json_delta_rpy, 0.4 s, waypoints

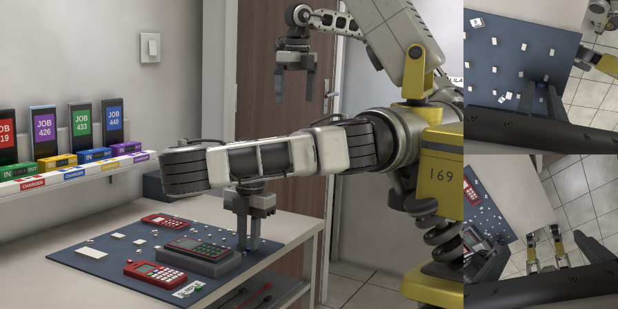R 401 -44 332, 0 0 -100, 0 -100 0, 110. L 302 216 28, 0 0 -100, -98 -19 0, 21. Base. Camera -486 1020 466, 71 -67 -20, -68 -73 2

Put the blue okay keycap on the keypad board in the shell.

{"left": {"position": {"x": 0.0, "y": 0.2, "z": -5.9}}}
